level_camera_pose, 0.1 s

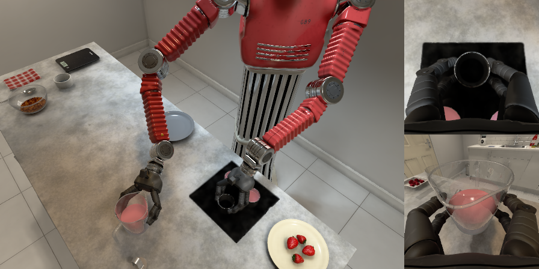R -211 834 398, -29 28 -91, -95 0 31, 87, tips 18 -51 147, 18 52 147, -18 49 147, -18 -48 147. L 95 904 482, -44 81 -39, -66 0 75, 48, tips 19 33 146, 18 -32 147, -18 -31 146, -18 33 146. Camera 936, 0 74 67, 100 -1 0
R447708350471528409405500531087t500500500i500500500m500500500r500500500 L524726370456581461434500575048t500500500i500500500m500500500r500500500

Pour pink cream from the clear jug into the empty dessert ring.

R453707349486527405401499515072t500516500i500474498m500475498r500525498 L524726370456581461434500575034t500490498i500515496m500515497r500484497
